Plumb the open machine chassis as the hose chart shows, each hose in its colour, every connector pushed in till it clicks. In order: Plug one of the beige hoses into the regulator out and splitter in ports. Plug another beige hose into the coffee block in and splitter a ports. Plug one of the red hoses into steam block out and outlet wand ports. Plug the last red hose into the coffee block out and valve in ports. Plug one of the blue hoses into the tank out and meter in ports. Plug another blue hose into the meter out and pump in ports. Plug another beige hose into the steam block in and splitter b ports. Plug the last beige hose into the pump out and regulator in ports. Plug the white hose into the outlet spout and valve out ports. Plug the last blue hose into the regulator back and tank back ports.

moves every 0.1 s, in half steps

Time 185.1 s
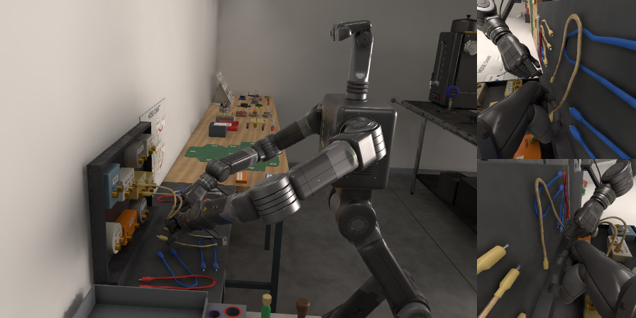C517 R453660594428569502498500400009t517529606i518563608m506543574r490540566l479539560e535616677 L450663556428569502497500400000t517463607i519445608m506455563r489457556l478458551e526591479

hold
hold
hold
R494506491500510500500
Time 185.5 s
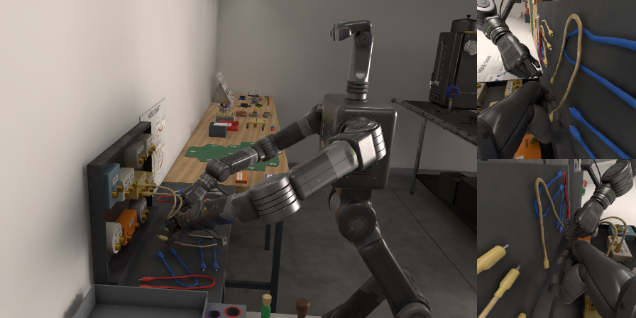C517 R453660594428569502497500400009t517529606i517565608m506543574r490540566l479539560e535616677 L450663556428569502497500400000t517463607i519445608m506455563r489457556l478458551e526591479

R488516479500518500500
R487522473500528500500
R489520477500534500500
R492520484500538500500
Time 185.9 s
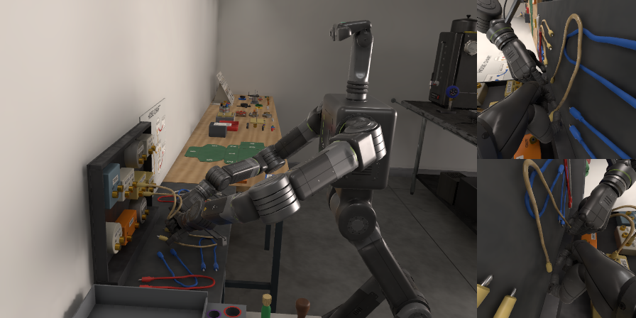C517 R450665589430570517477500403009t517529606i517565608m506543574r490540566l479539560e537625666 L450663556428570502498500400000t517463607i519445608m506455563r489457556l478458551e526591479

R494518488500538500500
R498520493500534500500
R500520497500528503500
R500518503500522503500
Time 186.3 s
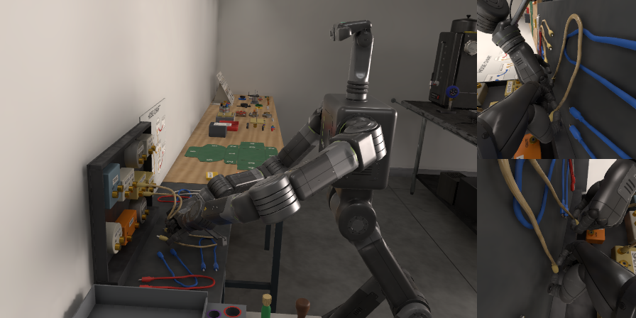C517 R449669588436570532455500411009t517529606i517565608m506543574r490540566l479539560e542633654 L450663556428570502498500400000t517463607i519445608m506455563r489457556l478458551e526591479

R503516502500516500500
R503514502
R502512501
R500510503
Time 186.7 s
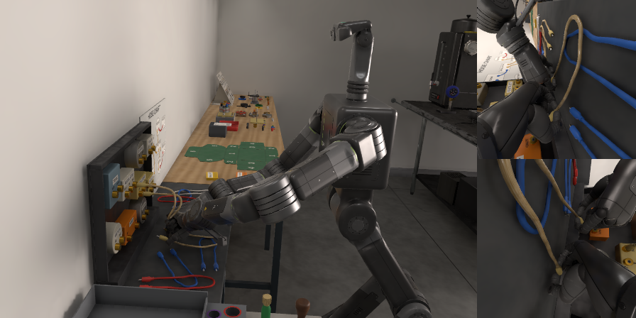C517 R449671589437570535451499413009t517530606i518564607m506543574r490540566l479539560e543635650 L450663556428569502497500400000t517463607i519445608m506455563r489457556l478458551e526591479

R502508501500502500500
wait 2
Rt502499501
Rt501502501i500498501
Rt501504501i500496501
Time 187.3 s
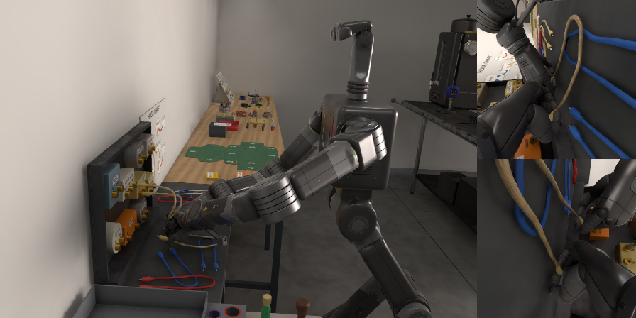C517 R449671588437569535450499414009t516530606i518564607m506543574r490540566l479539560e543635650 L450663556428569502497500400000t517463607i519445608m506455563r489457556l478458551e526591479

hold
Rt501504500i500495500
Ri501495500
Rt501502500i501495500
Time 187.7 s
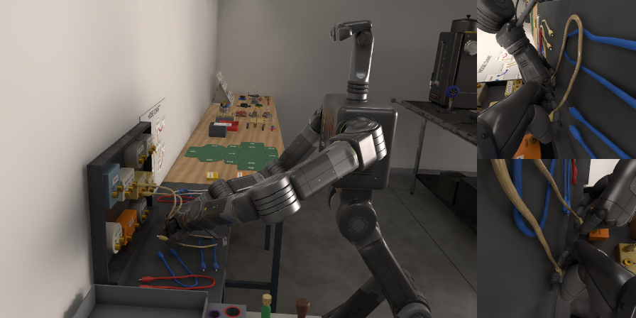C517 R449671588437569535450499413002t517534606i518560608m506543574r490540566l479539560e543635650 L450663556428569502498500400000t517463607i519445608m506455563r489457556l478458551e526591479

Rt501502500i501495500
R504510508t501502500i501495500
Rt500502500i500495500
Rt500500499i500498499
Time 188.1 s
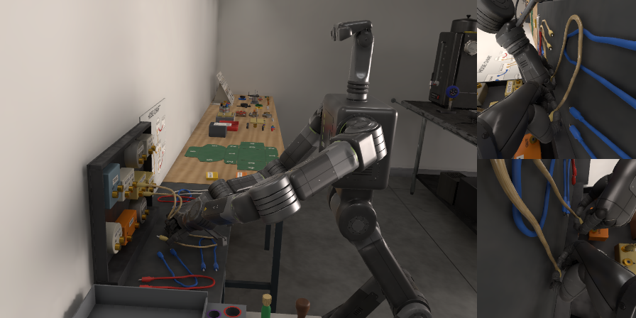C517 R449671588437569535450499413000t517536606i518557608m506543574r490540566l479539560e543635650 L450663556428569502498500400000t517463607i519445608m506455563r489457556l478458551e526591479

Rt501506496i501492496m500500498r500500498l500500498
Rt502512492i503487492m500500497r500500497l501500497
R506506505t502514492i503485492m500500497r500500497 L506498502
R521486505i503486492m500500497r500500497l501501497 L519496501
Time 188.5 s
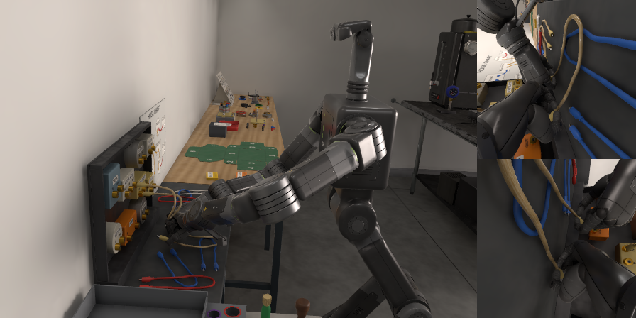C517 R449671588437570535450499414000t517538604i519555606m507543572r490540563l479539557e543635650 L450663556428569502497500400000t517463607i519445608m506455563r489457556l478458551e526591479

R539464504m500500497r500500497 L537494500
R564460500502496501500t501511495i502489494m500500497r500500497l500500498 L564490500
R590474497502494501500t501507497i501493497m500500497r500500497l500500498 L588490498
R604490497500490500500t501508496i501491496m500500497l500500498 L603490499
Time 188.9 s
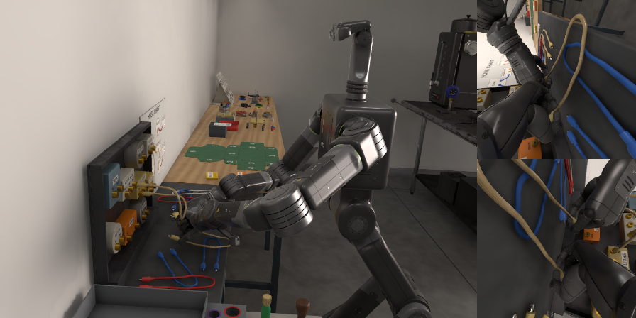C517 R461666588437569535452500412000t517537605i520555607m507543568r490540560l479540554e549638655 L462662556428570502497500400000t517463607i519445608m506455563r489457556l478458551e535596472

R610496497500488500500t501510495i501489494m500500497r500501497l500501498 L606488499
R610500499501488498500t502512494i503488493m500500497l500501498 L606490499t502491495i502508495
R606494501501488498500t502514493i502487492 L602486501t501492496
R586462509500488500500t502514492i500486491m500501498r499501499l500501499 L583460509t501491495
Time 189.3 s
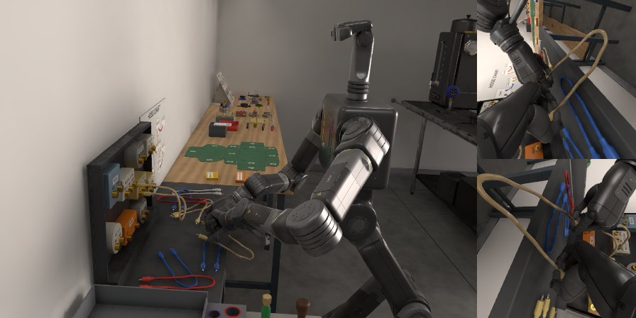C517 R484665587434570529460500409000t517538605i519555607m507543564r490541557l479541552e562642663 L484660555428569502498500400000t517463606i519445608m506455563r489457556l478458551e548602464

R562428516500488500500 L559430518t501492496
R535404523500488500500i503486492m500501499r500501499 L532412524
R517396527501488498500e458468536 L514406528i500508496
R504392528501488498500 L504404528
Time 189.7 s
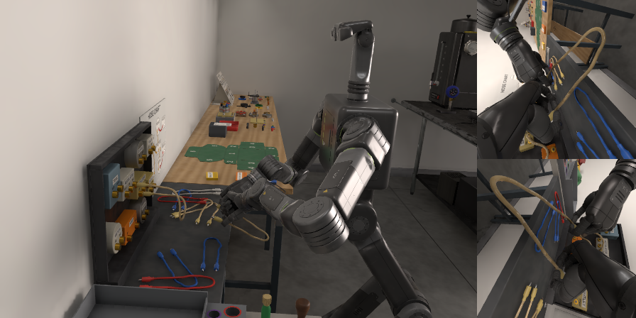C517 R493648591432569523468500405000t517538605i519554607m507545563r490542556l478542551e560638671 L492644559428569502498500400000t517463606i519445608m506455563r489457556l478458551e549597462

R497390528500488500500 L496400529
R487392525500488500500 L484400528e454458515
R473394523500488500500t503513493i503487492r499501499 L471404526e450452520
R452402521501486498500t502509496i502491495 L451414523e451452523
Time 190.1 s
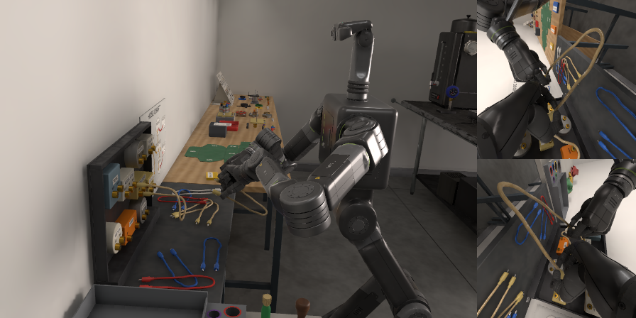C517 R490626596430569517476500403000t517538605i519554607m507545563r490542556l478542551e548629675 L489624565428569502498500400000t517463607i519445608m506455563r489457556l478458551e540589464

R436416520501486498500t501506498i501494497 L431426519
R418432514500488500500 L413442513
R407444508500488500500t502508496i501492495 L403454510
R399456505500486500500t502508496 L396466505i502508495
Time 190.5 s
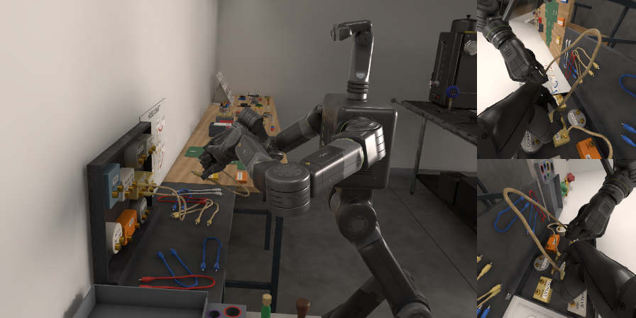C517 R474611598429570511485501401000t517537606i519555608m507545563r490543556l478542551e535617676 L472611568428570502498500400000t517463607i519445608m506455563r489457556l478458551e531581470

R399464505500486500500t502509496i502491495 L395474504i501508496
R399470505499488502500t502511495i501489494 L396480503t502491495i502509495
R405472504499488502500t502512494i501488493 L402480505t502489494i502510494
R420478503499490502500t502513492i500487491 L418484504t502487493i503512493
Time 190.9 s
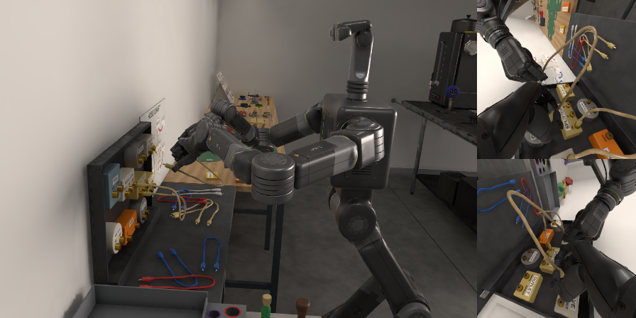C517 R453605599429570504495501400000t517538606i521555608m507545563r490543556l478542551e527608673 L450607568429570502498500400000t517463606i519445608m506455563r489457556l478458551e523578478

R440484503500494500500t502515491i500485490 L439490502t502486492i503513492e477490531
R470492500500496500500t503515492e488492483 L467494501t502485491i503514491e488492516
R493496500t502511495i501489494 Lt502489494i502511494
Rt502506497i501493496 Lt501493496i501507496
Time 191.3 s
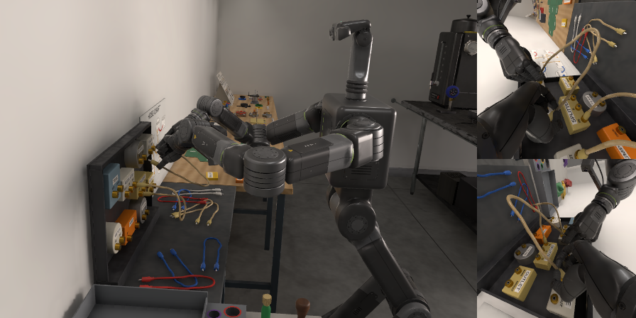C517 R444603599429570502498501400000t517538605i521555608m507545563r490543556l478542551e524605670 L441606569428570502498500400000t518462606i520445608m506455563r489457556l478458551e520576482

Ri499493496 Li500507496
hold
Lt501492496
hold
